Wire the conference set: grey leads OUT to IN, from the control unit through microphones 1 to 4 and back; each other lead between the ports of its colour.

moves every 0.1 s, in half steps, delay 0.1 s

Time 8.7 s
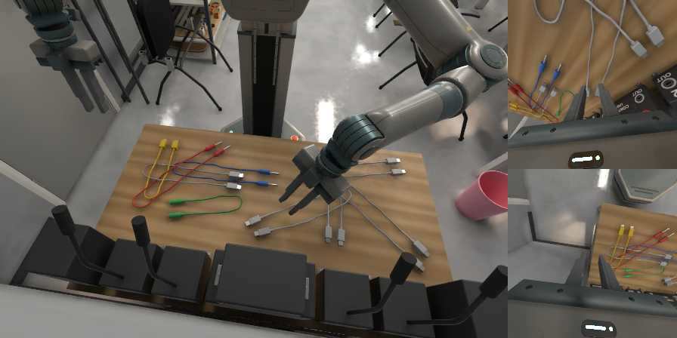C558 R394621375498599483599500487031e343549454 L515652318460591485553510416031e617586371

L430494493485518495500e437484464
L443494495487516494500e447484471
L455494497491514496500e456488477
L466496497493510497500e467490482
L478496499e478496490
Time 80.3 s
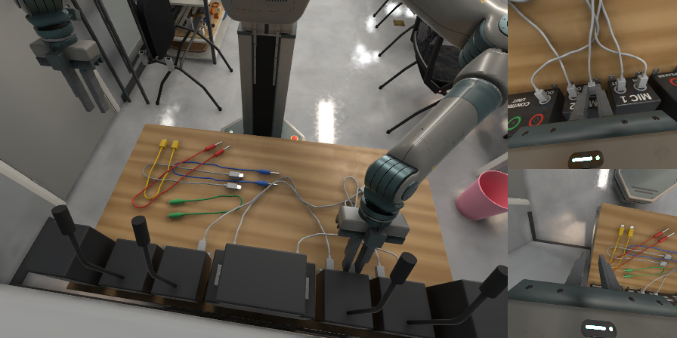C558 R394621375498599483599500487031e343549454 L557658280494591459599500486017e617568366

hold
hold
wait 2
L502498505
hold
hold
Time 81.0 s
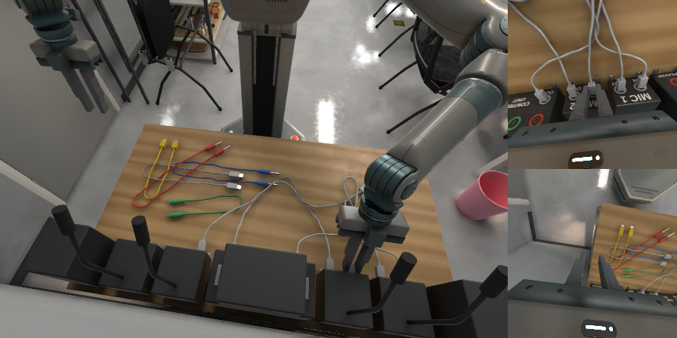C558 R394621375498599483599500487031e343549455 L557658280494590458599500486017e618568367

L501498503
hold
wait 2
L501498503500500500510
hold
hold
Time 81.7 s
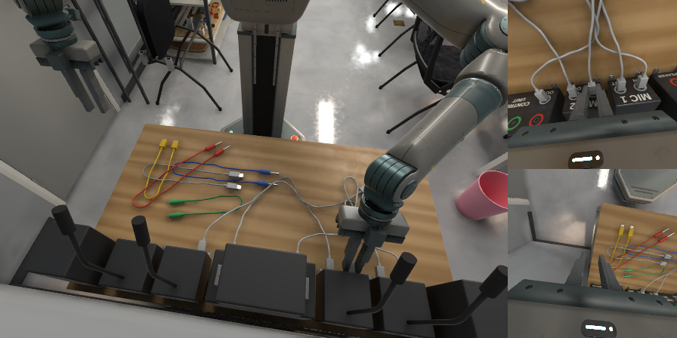C558 R394621375498599483599500487031e343549455 L557658281494590458599500486027e618568367

hold
L501496503
L504484515
L506470529
L506446552
L498430570
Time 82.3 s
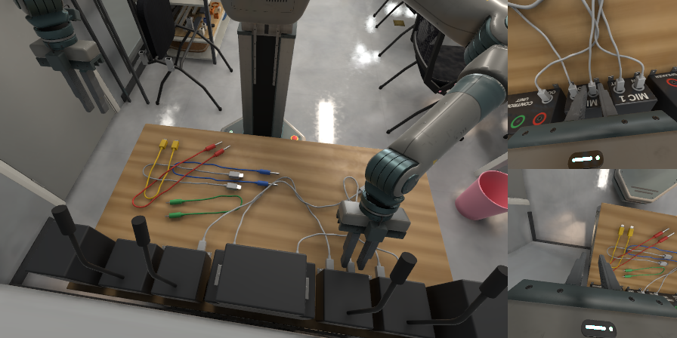C558 R394621375498599483599500487031e343549455 L558654284494590458599500486027e621566369

L469432576500504500500
L433448572500508500500e495474496
L400472561501518498500e463480476
L381488550501528498500
L375498545503536499500
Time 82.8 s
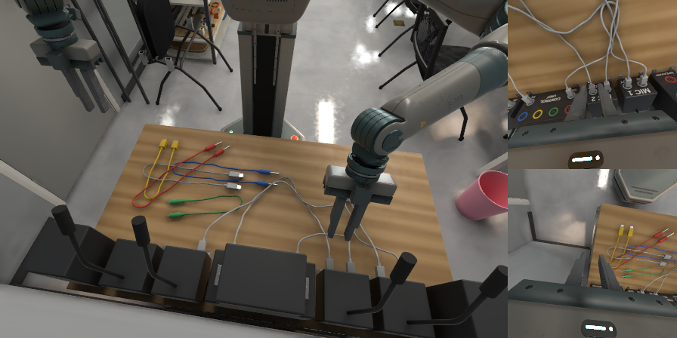C558 R394621376498599483599500487031e343550454 L544644298491590458597499477027e621560368

L371498543502542501500
L372498546501548503500e437502470
L372500546499552502500
L372500546499554502500
L372504546500556500500
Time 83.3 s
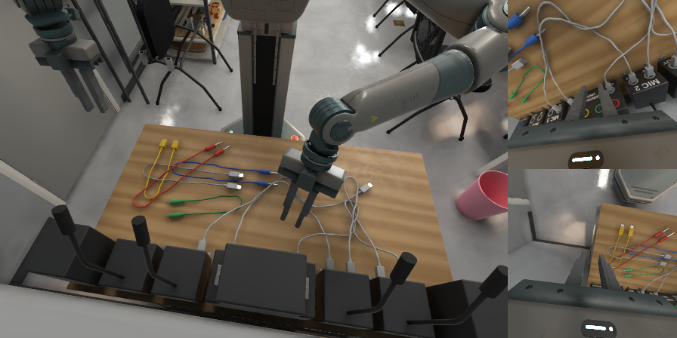C558 R394620375498599483599500487031e343548454 L516644307477590464584500445027e608560362

L371500543500558500500e421506471
L372498541500558500500e420498473
Re503504495 L373498544500556500500
L373498544500554500500
L373496544499554502500
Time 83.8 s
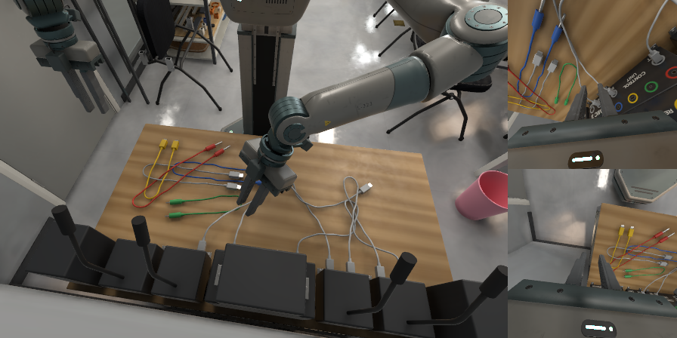C558 R393621375498599483599500487031e343549455 L488645316465591477554499416027e590560356

L376498543499550502500
L376500543499546502500
L376500543500542500500e392516493
L377504541500538500500e388518498
L382508539500532500500e386522503
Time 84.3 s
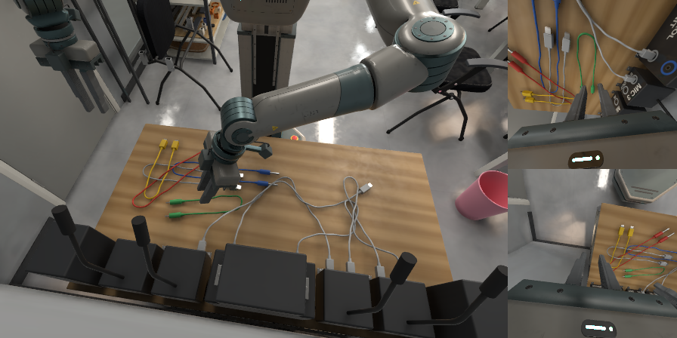C558 R393621375498599483599500487031e343549454 L457645326459591491519499402027e568564353

L403524532499520502500e402534507
L429536519499510502500e427534510
L463534509e455530507
L485518504
hold
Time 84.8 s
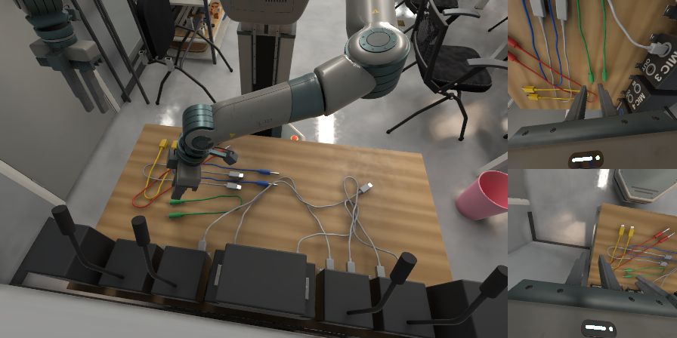C558 R393621375498599483599500487031e343549454 L445651329458591494512500401027e553569355

hold
hold
L502498501
hold
L500504500
L497520501500502500500
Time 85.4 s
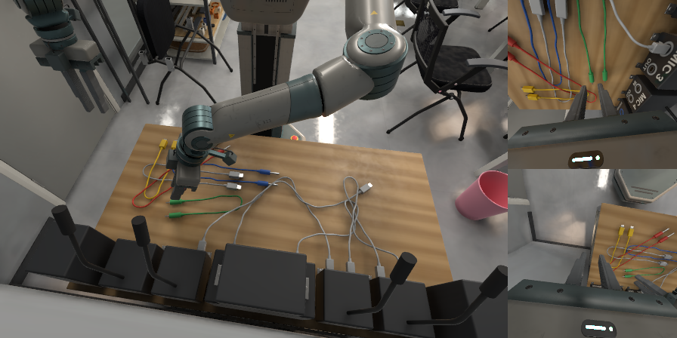C558 R394621375498599483599500487031e343549454 L445651329458591494513499401027e553570355

L493540501
L488560501502504501500
L486568502
L485562499
L489544499
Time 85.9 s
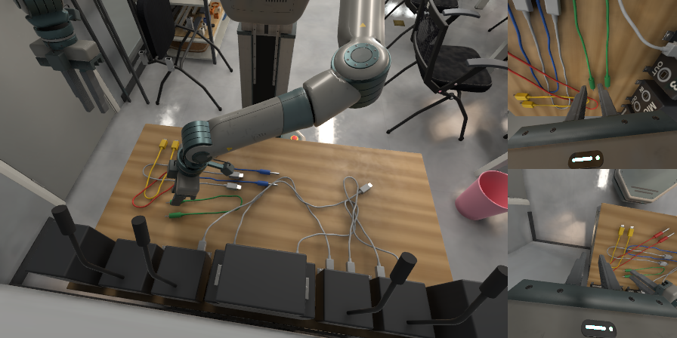C558 R393621375498599483599500487031e343549454 L442664329458591496511501401027e549579357

L495522502
L499506502
hold
L504498502500500500473
hold
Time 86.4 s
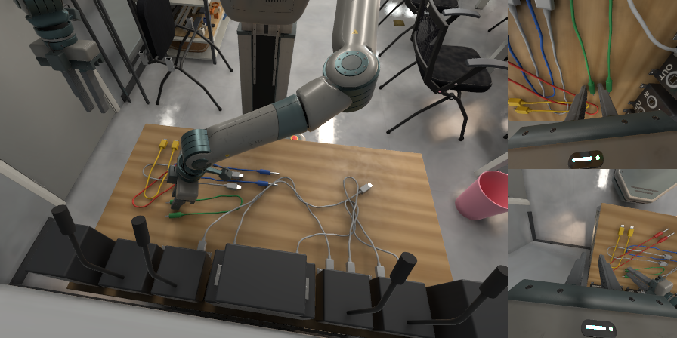C558 R394621375498599483599500487031e343549454 L441666329458591496511500401016e547581358

hold
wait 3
L515482505e509484495
L531466506
L556440504500498500500
L573426504500496500500
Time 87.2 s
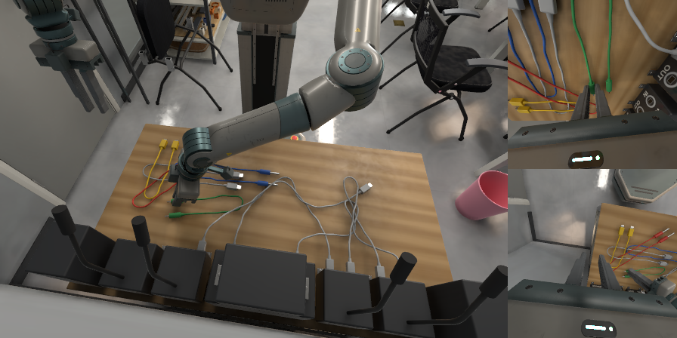C558 R393621375498599483599500487031e343548454 L445662329458591495511500401013e552577356

L591420494500482500500
L602426482500466500500e596438488
L610438468501450503500
L613450458501440503500
L614462455501434503500
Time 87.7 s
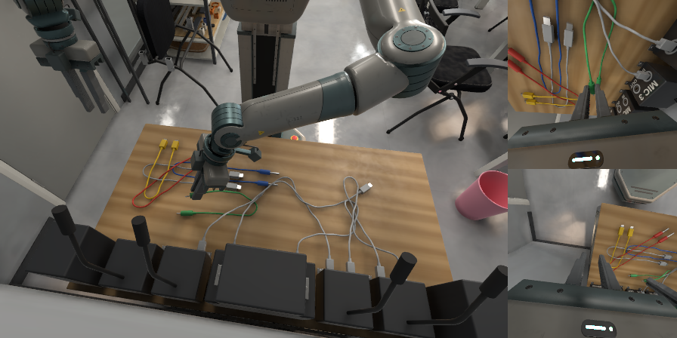C558 R394621375498599483599500487031e343548454 L464649325459590486532500405013e574564354

L611472453499430502500
L610478455498430499500e565478508
L608480454497430501500e556484509
L608480454497428501500e547488509
Re500504496 L611482453499428502500e547492509
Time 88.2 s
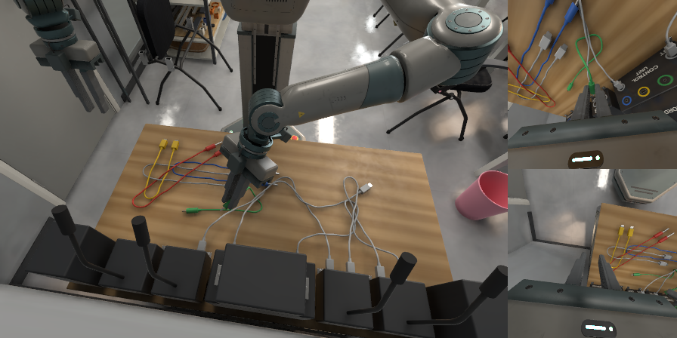C558 R394621375498599483599500487031e343549454 L488643315470589467574500433014e589560356

L614478450499430502500
L617480445498432499500
L597492431498442499500
L569506420498452499500
L537520422498470499500e470518493
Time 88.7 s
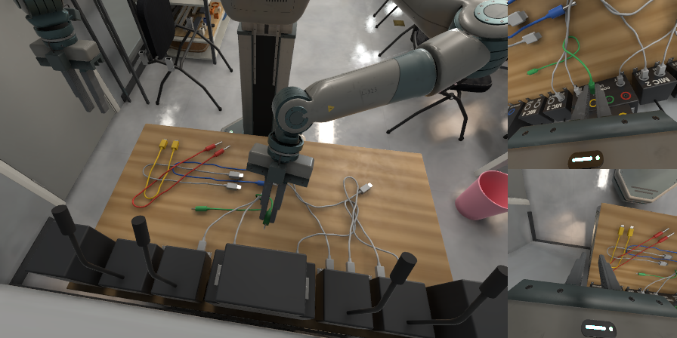C558 R394621375498599483599500487031e343549454 L510640302489589456597500476014e596560357

L513524440e470512493
L501518465498496499500e474508494
Re500504496 Le486508496
hold
hold
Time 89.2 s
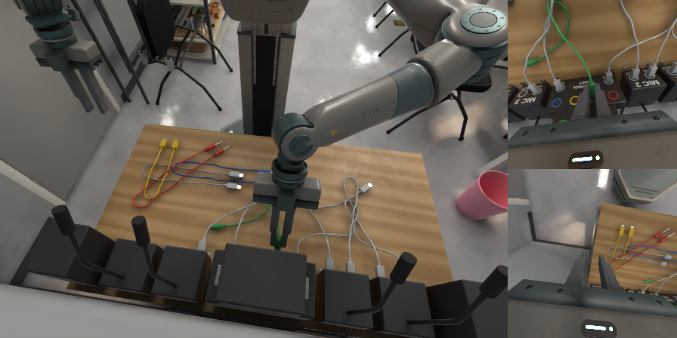C558 R394621375498599483599500487031e343549454 L513644292494589455599500486014e592562356

hold
hold
hold
L502498501
L501498498502500501500
L500498496
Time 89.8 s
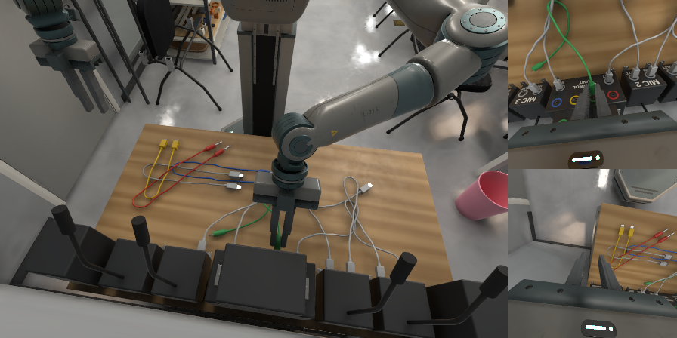C558 R394621375498599483599500487031e343549455 L513644292494589455599500486014e592562356

L499498493
L498498490
L499498488
L500498487
L502498487
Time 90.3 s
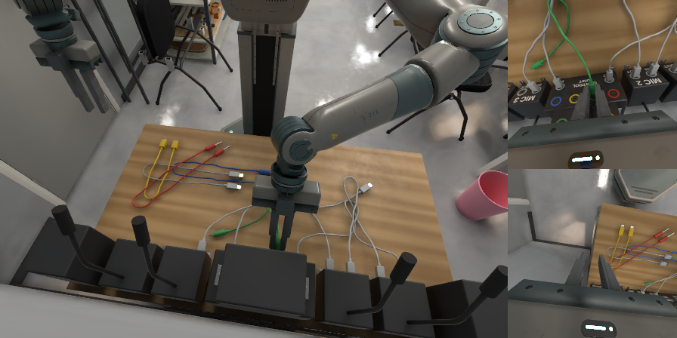C558 R394621375498599483599500487031e343549454 L512644290494589455599500486014e591562356

L500496487
L500496487
L500496482
L500498482
L498498481
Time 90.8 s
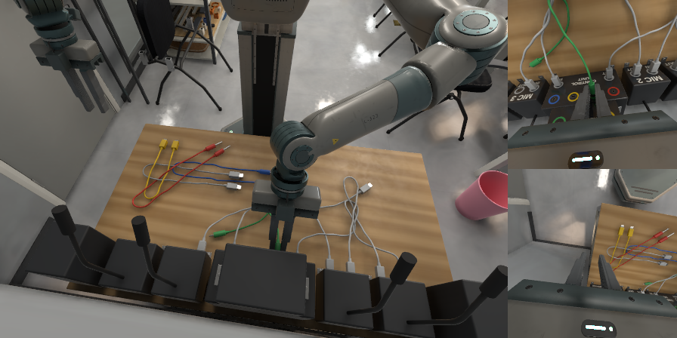C558 R394621376498599483599500487031e343549454 L512644288494590456599500486013e589562356

L498498477
L497498474
L497498474
L503500499499500502500
L501500498495500502500
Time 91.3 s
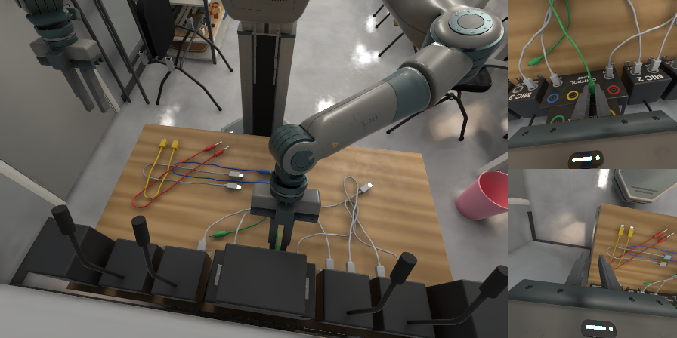C558 R394620376498598483599500487031e343549454 L512644286495591458599500486013e587563356

hold
hold
hold
hold
L500498500496502503500
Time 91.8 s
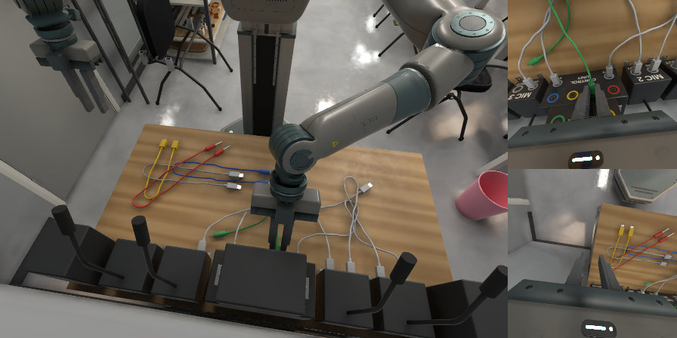C558 R394621375498599483599500487031e343549454 L512644286494590456599500487013e588563356

L501498503
hold
hold
hold
L500498504
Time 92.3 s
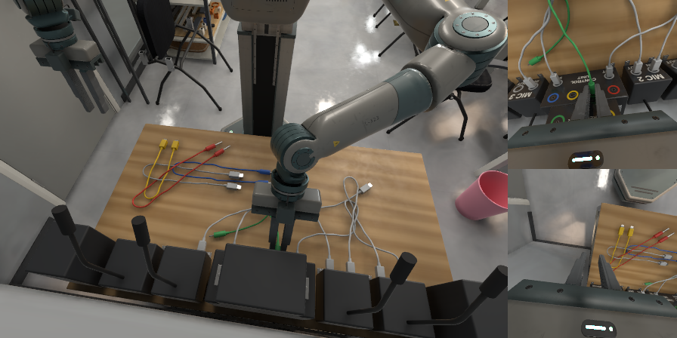C558 R394621375498599483599500487031e343549454 L512644286493589455599500486013e589563356

L501498507
hold
hold
hold
L503496504500500500500
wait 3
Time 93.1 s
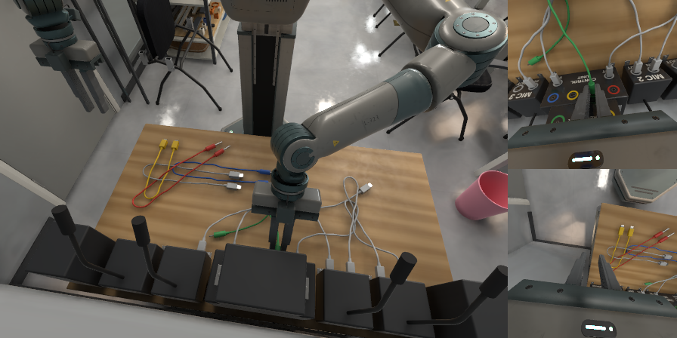C558 R394621375498599483599500487031e343549455 L512644286493589455599500486013e590563356

L503498504
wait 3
L503498504500500500511
hold
L504498502500500500503
L504488511
L506472529
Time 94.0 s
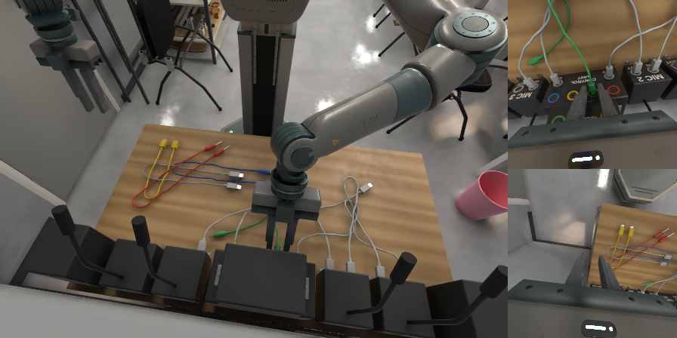C558 R394621376498599483599500487031e343549455 L512644287493589455599500486027e590563356

L505448555500502500500
L503430577500504500500
Re500500496 L494434588500520500500e538458509
L483454587500542500500
L471480579503562499500
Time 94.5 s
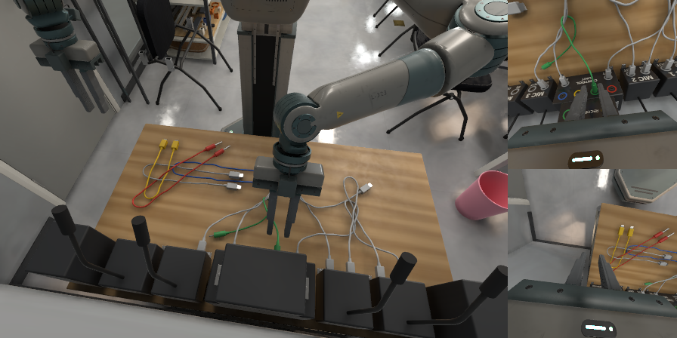C558 R394620375498599483599500487031e343549454 L512633300491589455598500480027e598555358

L466498568503572499500
L463506560503576499500
Re502500496 L465508554500576500500e523504508
L467510551500576500500e519504507
L471508548500576500500e512504503
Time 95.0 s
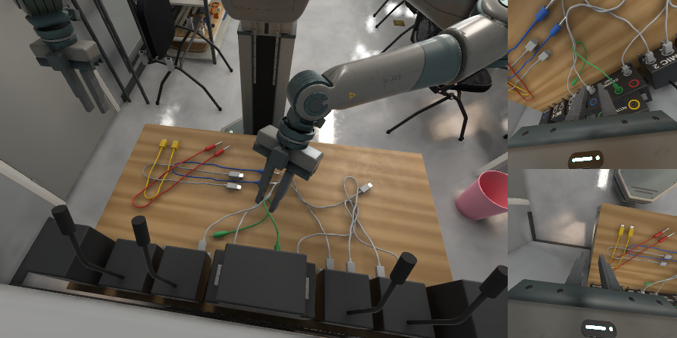C558 R393621375498599483599500487031e343549455 L504633314469589468570499429027e605556360

Re500502496 L471506548502576501500
L471508546503576499500
L473508543500574500500
L473506543500576500500
L475506543500576500500
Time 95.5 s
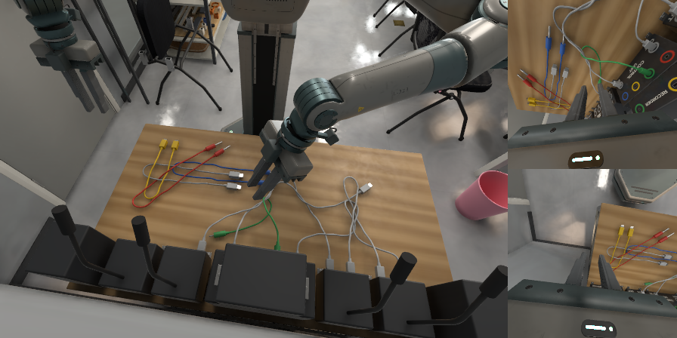C558 R394621375498599483599500487031e343549454 L498635323458590488527500404027e604558360

L476506542500576500500
L474506541500576500500
L476508542498576499500e450524485
L474506541498576499500e439518484
L477506540498574499500e433518484
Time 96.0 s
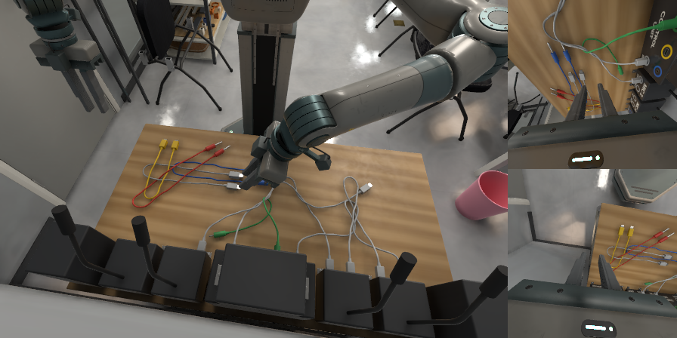C558 R394621375498599483599500487031e343550454 L491637332459590514466500406027e596563357

L477506540500574500500e430516485
L479508541500576500500
L477508540498576499500
L477504540498576499500
L476506542498574499500
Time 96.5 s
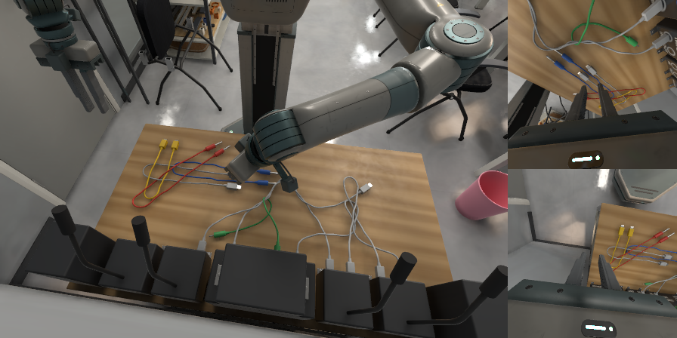C558 R394621375498599483599500487031e343550454 L486639340473590534421500439027e580566354

L476506542500574500500e403510494
L476508542500574500500e406504498
L476508542498576499500e404500501
L475508543498576499500e401504504
L473506543498576499500e399502508
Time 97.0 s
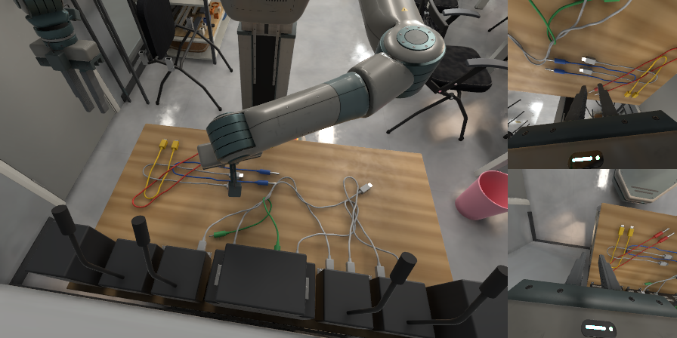C558 R394621375498599483599500487031e343550454 L481641348493590542401500485027e561567354

L474508545498574499500e406502511
L471508546498574499500e405502515
L470508550500574500500e407502518
L468510553500574500500e408502521
L466514559500574500500
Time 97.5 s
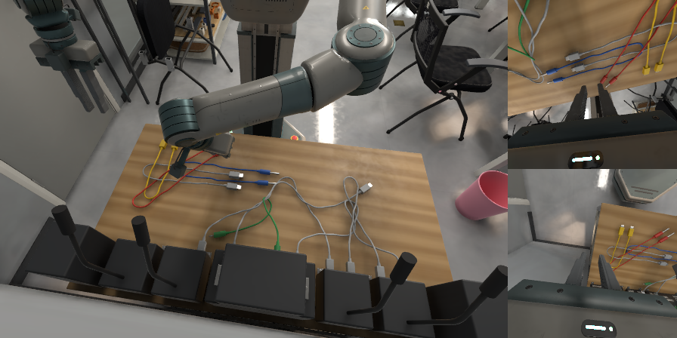C558 R394621375498599483599500487031e343550454 L474643358517591539408500540027e541568357

L463520564497574501500
L471530561500560500500
L486544553500540500500
L499540535500518500500
L504526520
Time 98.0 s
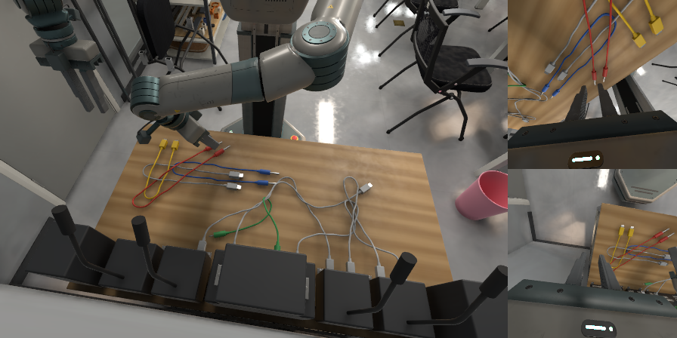C558 R393621376498599483599500487031e343550454 L468649370532591527434501575027e529571361

hold
hold
hold
L503514504500500500497
L505534504e495520506
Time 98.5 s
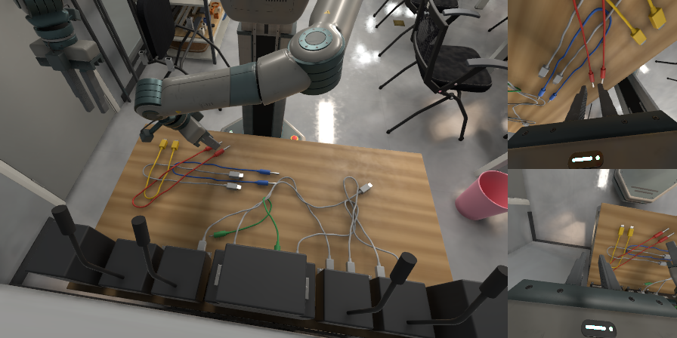C558 R394621375498599483599500487031e343550454 L468652371532591527435501576026e529573361

L509558509e498532508
L512568512e500538509
L512564512e500538509
L511550510
L507528508
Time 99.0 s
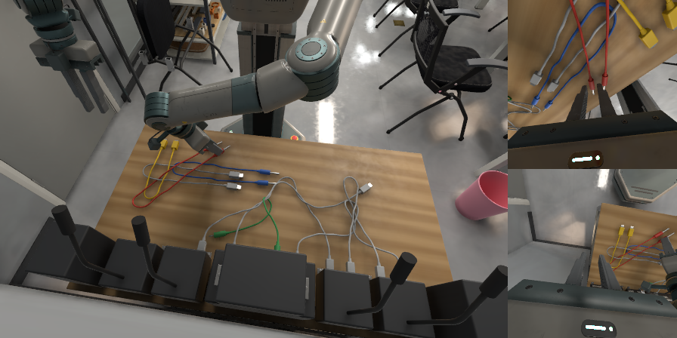C558 R394621375498599483599500487031e343549454 L469664373533591527435500576024e529580363

hold
hold
L504498502501500503476
hold
hold
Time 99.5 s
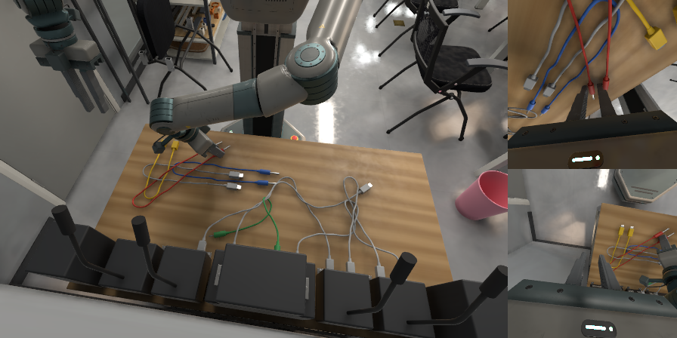C558 R394621375498599483599500487031e343549454 L470666373532591527435500576014e530581363

hold
hold
hold
L501478498
L499452493
L498418486
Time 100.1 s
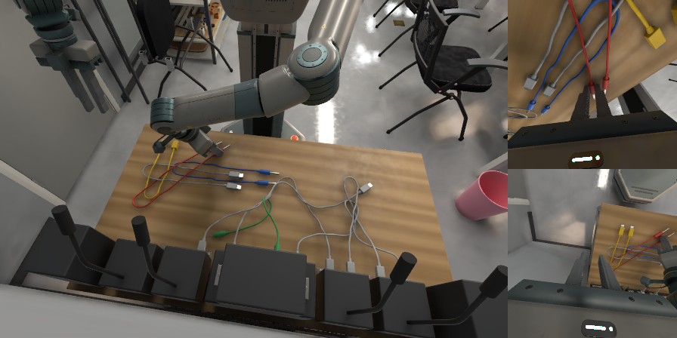C558 R394621375498599483599500487031e343549454 L470662373532591527435500576014e531579362

L501398478500496500500e500436487
L514392465501480498500e522434482
L529400452501462498500
L544420445501444498500
L549438443500434500500
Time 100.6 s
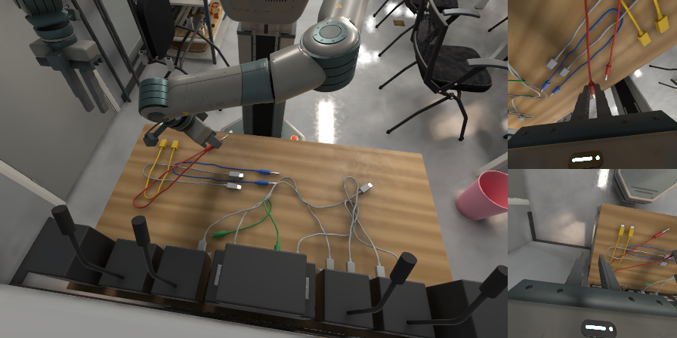C558 R393621375498599483599500487031e343550454 L473643365527591533423500563014e538567358

L548452450500428500500
L544458454500426500500e590482483
L542460458501426498500e584484487
L539462459501428498500e584482491
L538464462502428501500e589486494
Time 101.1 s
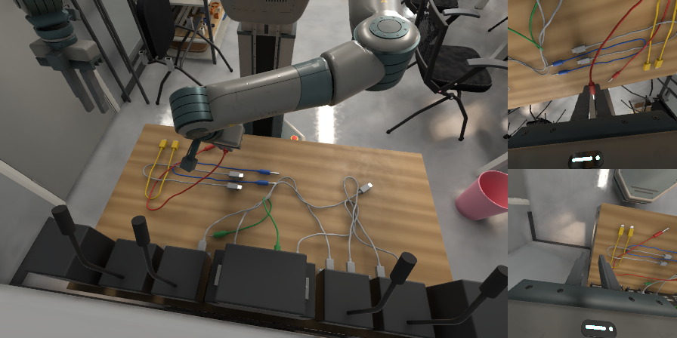C558 R394621375498599483599500487031e343549454 L483633353504591542400501509014e558563354

L536466462502428501500
L535468463502426501500
L535468463500426500500
L536472466500426500500e590488507
L537476464500428500500e590486511
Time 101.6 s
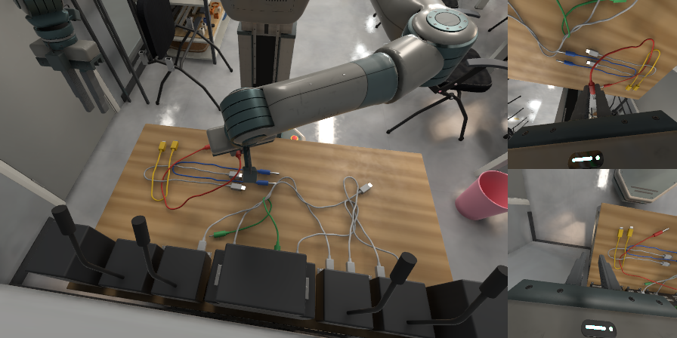C558 R394621375498599483599500487031e343549454 L490627345481590538411500455014e579560354

L539482465502428501500e586488514
L540488466502428501500e589486518
L540494466499426502500
L542498467499426502500
L540496466499426502500
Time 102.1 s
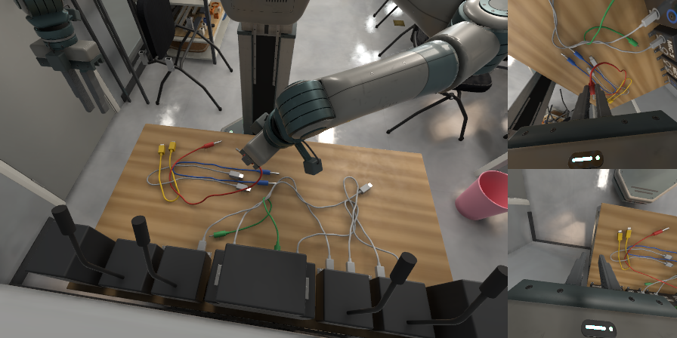C558 R394621375498599483599500487031e343550455 L497625338464590525443500418014e598557358

L542500467500428500500
L542500467500428500500e561484525
Re501492494 L542502467500428500500e556484527
L543500465499426502500e552478525
L543502465499426502500
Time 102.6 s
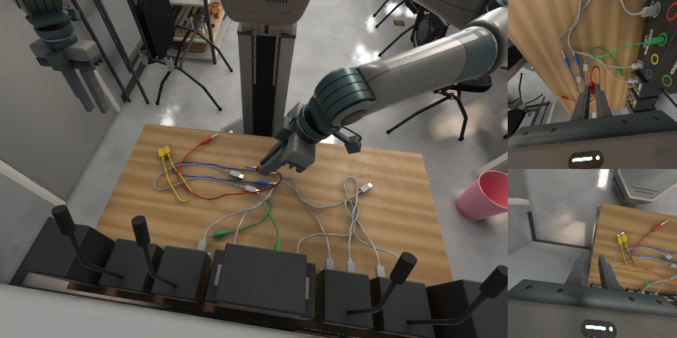C558 R394621375498599483599500487031e343549455 L506626330456590502493500400014e613554364

L545502466499426502500
L545500466499426502500
L546502464500426500500
L545504461500426500500
L544510459500426500500
